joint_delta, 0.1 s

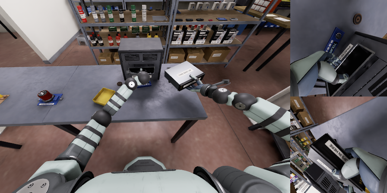R joints 109 83 66 121 18 14 94, 569 -292 181, 90 37 24, 22 8 -97, 46, tips 8 24 103, 26 82 106, 3 84 105, -11 84 102. L joints 58 1 136 75 22 77 65, 697 2 130, 100 0 -1, 1 0 100, 39, tips 13 -16 104, 18 -65 105, 4 -69 105, -11 -69 102. Torso joints 697. Base. Camera 132 -6 573, 61 -2 -79, -4 -100 0

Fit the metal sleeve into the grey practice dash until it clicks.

R496503499503482502495485t505533483i498484502m500484500r500482502 L516493496466493485497507t500506500i500497500m500500500r500500500 B500500500
